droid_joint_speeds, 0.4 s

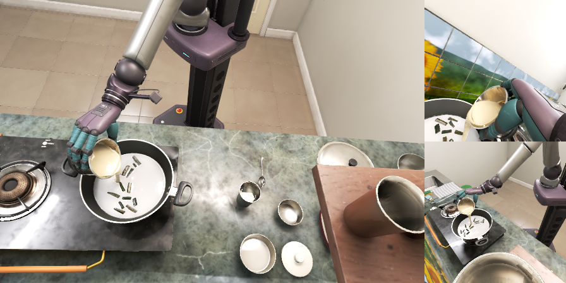R joints -45 39 -26 104 -7 -35 32, 641 290 1130, 51 35 -79, 79 18 59, 85, tips 17 -6 125, 20 95 126, 4 93 126, -13 92 122, -28 90 109. Torso joints 798. Camera 705 640 1724, -45 -28 -85, -70 70 14

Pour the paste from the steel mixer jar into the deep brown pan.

[-0.20, 0.04, -0.18, -0.02, 0.01, 0.05, -0.38, 0.27, 0.000, 0.000, 0.000, 0.000, 0.000, 0.000, 0.000, 0.000, 0.000, 0.000, 0.000, 0.000, 0.000, 0.000, 0.000, 0.000]
